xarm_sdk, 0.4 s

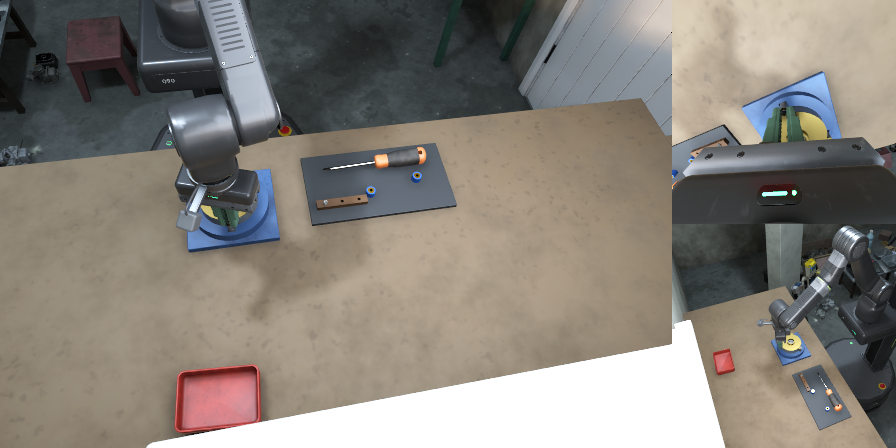R 596 46 70, 0 0 -100, -33 -95 0, 7. Base. Camera 986 120 750, -46 13 -88, 18 98 6
arm.set_servo_cartesian([596.3, 46.5, 70.3, -180.0, 0.1, -19.0])
arm.set_gripper_position(58)
base.move(0.0, 0.0, 0.0)

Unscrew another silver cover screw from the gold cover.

arm.set_servo_cartesian([597.2, 46.7, 70.5, -179.9, 0.2, 36.7])
arm.set_gripper_position(2)
base.move(0.0, -0.1, 0.0)
